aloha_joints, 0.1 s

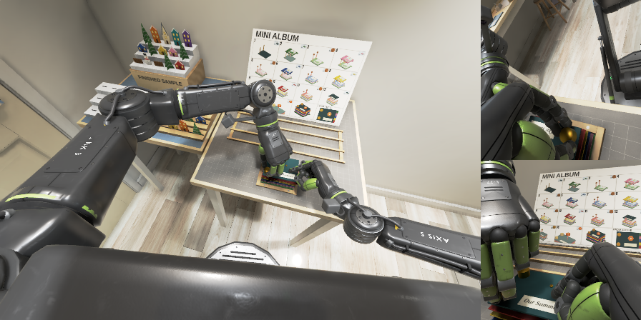R joints 28 70 -78 136 -39 -43 138, 378 -135 63, 38 65 -66, 91 -17 37, 0, tips 21 44 80, 17 50 125, 6 44 74, -10 40 66, -22 39 60. L joints 79 10 -89 80 116 -80 -82, 378 -56 74, 1 0 -100, 84 55 1, 13, tips 17 -32 124, 24 -62 125, 6 -59 125, -10 -41 57, -22 -41 52. Torso joints 391. Base. Head 5 57. Camera 91 5 547, 55 5 -83, 9 -100 0
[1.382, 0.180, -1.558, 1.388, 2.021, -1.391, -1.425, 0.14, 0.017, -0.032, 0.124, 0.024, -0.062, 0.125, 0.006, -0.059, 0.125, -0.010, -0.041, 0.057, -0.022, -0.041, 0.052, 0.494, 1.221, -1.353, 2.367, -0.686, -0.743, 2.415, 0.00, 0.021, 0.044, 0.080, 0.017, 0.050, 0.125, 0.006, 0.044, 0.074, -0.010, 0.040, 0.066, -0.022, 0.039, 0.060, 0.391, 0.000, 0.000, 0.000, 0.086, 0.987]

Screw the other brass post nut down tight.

[1.393, 0.013, -1.570, 1.191, 2.019, -1.681, -1.843, 0.00, 0.016, -0.040, 0.121, 0.022, -0.055, 0.123, 0.006, -0.056, 0.123, -0.011, -0.042, 0.056, -0.021, -0.041, 0.052, 0.493, 1.217, -1.355, 2.361, -0.684, -0.742, 2.414, 0.00, 0.021, 0.044, 0.080, 0.016, 0.054, 0.125, 0.006, 0.044, 0.074, -0.010, 0.040, 0.066, -0.022, 0.039, 0.060, 0.392, 0.000, 0.000, 0.000, 0.086, 0.987]
